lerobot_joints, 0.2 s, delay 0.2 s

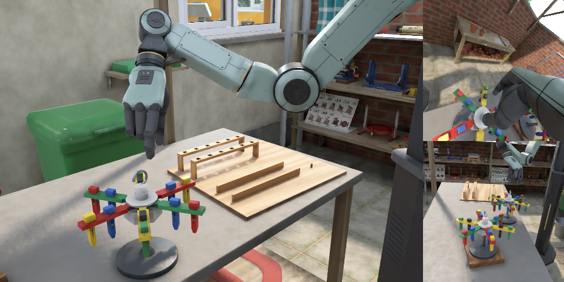R joints -75 33 86 41 -112 -72, 103 566 293, 0 1 -100, -97 25 0, 35, tips 19 19 149, 19 94 150, 7 52 90, -13 48 80. Torso joints 818. Base. Camera -681 539 582, 93 -11 -34, -13 -99 -2
{"j1.pos": -75.1, "j2.pos": 33.1, "j3.pos": 85.5, "j4.pos": 40.6, "j5.pos": -112.3, "j6.pos": -72.5, "grip.pos": 30, "thumb_x.pos": 19.3, "thumb_y.pos": 19.0, "thumb_z.pos": 148.9, "index_x.pos": 19.4, "index_y.pos": 93.8, "index_z.pos": 150.3, "middle_x.pos": 7.5, "middle_y.pos": 52.3, "middle_z.pos": 89.5, "ring_x.pos": -13.2, "ring_y.pos": 48.1, "ring_z.pos": 79.9, "t1.pos": 818.5, "forward.pos": 0.0, "left.pos": 0.0, "turn_left.pos": 0.0}

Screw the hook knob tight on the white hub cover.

{"j1.pos": -74.8, "j2.pos": 31.7, "j3.pos": 89.0, "j4.pos": 41.4, "j5.pos": -114.4, "j6.pos": -71.0, "grip.pos": 33, "thumb_x.pos": 19.3, "thumb_y.pos": 16.4, "thumb_z.pos": 148.8, "index_x.pos": 19.2, "index_y.pos": 95.0, "index_z.pos": 150.2, "middle_x.pos": 7.4, "middle_y.pos": 52.3, "middle_z.pos": 89.6, "ring_x.pos": -13.2, "ring_y.pos": 48.1, "ring_z.pos": 80.0, "t1.pos": 818.5, "forward.pos": 0.0, "left.pos": 0.0, "turn_left.pos": 0.0}
